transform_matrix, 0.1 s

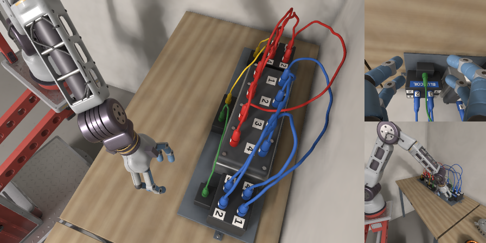R 223 -596 122, 20 -37 -90, 90 43 3, 69, tips 18 -43 147, 18 42 147, -18 42 147, -18 -43 147. Base. Camera 30 -827 852, 41 34 -85, 64 -77 1
matrix: -0.376 0.904 0.202 0.223 0.823 0.426 -0.375 -0.596 -0.425 0.026 -0.905 0.122; gripper: 0.069; thumb: 0.018 -0.043 0.147; index: 0.018 0.042 0.147; middle: -0.018 0.042 0.147; ring: -0.018 -0.043 0.147
base: 0.000 0.000 0.000

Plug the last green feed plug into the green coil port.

matrix: -0.384 0.901 0.204 0.214 0.815 0.434 -0.384 -0.551 -0.434 0.019 -0.901 0.152; thumb: 0.018 -0.042 0.147; middle: -0.018 0.043 0.146
